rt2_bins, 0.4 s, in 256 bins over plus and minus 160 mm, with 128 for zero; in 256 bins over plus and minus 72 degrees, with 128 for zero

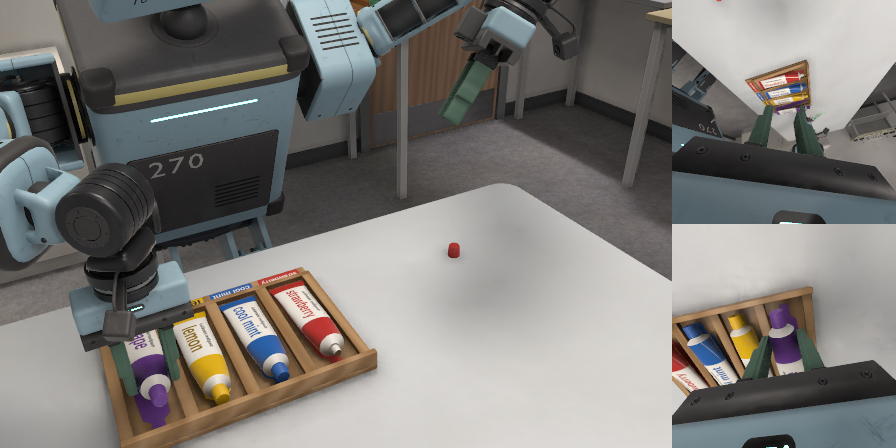R 555 -189 60, 3 0 -100, 2 -100 0, 36. L 519 220 270, 0 -58 -82, 86 -41 29, 30. Base. Camera 1117 -204 553, -78 35 -51, 43 90 -5

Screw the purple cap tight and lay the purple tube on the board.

0 128 124 108 128 130 126 186 110 143 110 141 143 159 185 128 128 128
